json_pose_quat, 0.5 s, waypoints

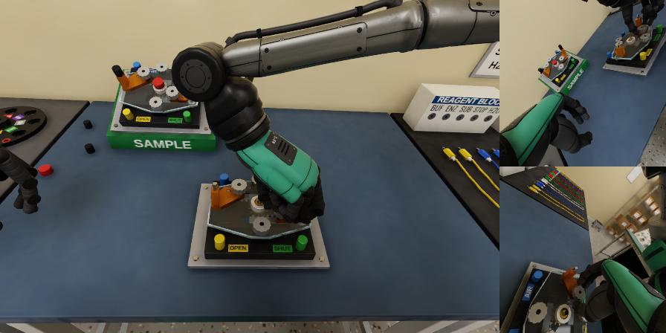R 379 -150 81, -2 -2 -100, -59 -81 3, 29, tips 15 25 124, 24 69 125, 6 69 126, -10 40 65, -22 38 59. L 428 205 109, 0 0 -100, -77 64 0, 21, tips 15 -28 125, 24 -65 126, 6 -64 126, -10 -40 66, -22 -39 60. Base. Head -16 32. Camera 176 -24 378, 69 -23 -69, -26 -96 6
{"right": {"position": [0.379, -0.150, 0.081], "rotation": [0.014, 0.951, -0.308, -0.007], "gripper": 0.029, "thumb": [0.015, 0.025, 0.124], "index": [0.024, 0.069, 0.125], "middle": [0.006, 0.069, 0.126], "ring": [-0.010, 0.040, 0.065], "little": [-0.022, 0.038, 0.059]}, "left": {"position": [0.428, 0.205, 0.109], "rotation": [0.001, 0.425, -0.905, -0.002], "gripper": 0.021, "thumb": [0.015, -0.028, 0.125], "index": [0.024, -0.065, 0.126], "middle": [0.006, -0.064, 0.126], "ring": [-0.010, -0.040, 0.066], "little": [-0.022, -0.039, 0.060]}, "base": [0.000, 0.000, 0.000], "head": [-0.273, 0.558]}

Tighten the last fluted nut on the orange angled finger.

{"right": {"rotation": [0.015, 0.943, -0.331, -0.008], "gripper": 0.021, "thumb": [0.015, 0.029, 0.125], "index": [0.024, 0.064, 0.125], "middle": [0.006, 0.064, 0.126], "little": [-0.022, 0.039, 0.060]}, "left": {"little": [-0.021, -0.039, 0.060]}, "head": [-0.275, 0.556]}
